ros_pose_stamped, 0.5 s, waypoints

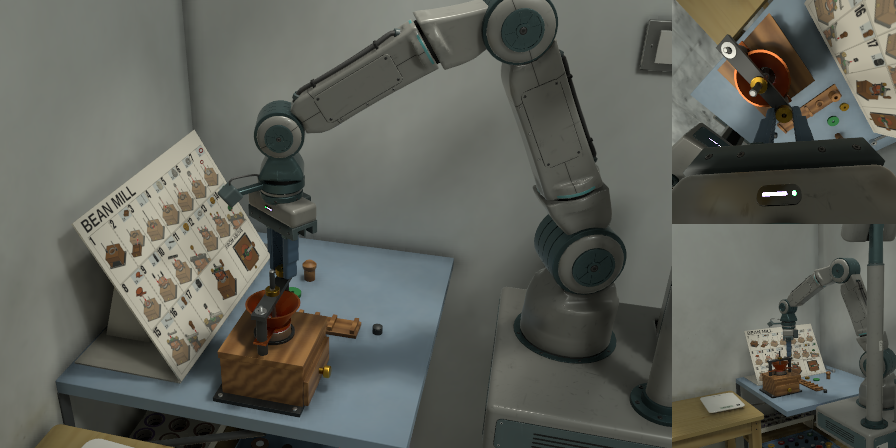R 503 137 179, 0 1 -100, 83 -56 0, 24. Camera 169 1090 767, 23 -86 -46, -97 -26 1
pose: {position: {x: 0.5030, y: 0.1374, z: 0.1791}, orientation: {x: -0.883, y: -0.469, z: -0.003, w: 0.002}}
gripper: {position: 0.0236}

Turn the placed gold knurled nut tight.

pose: {position: {x: 0.5032, y: 0.1374, z: 0.1789}, orientation: {x: -0.994, y: 0.111, z: 0.001, w: 0.004}}
gripper: {position: 0.0000}
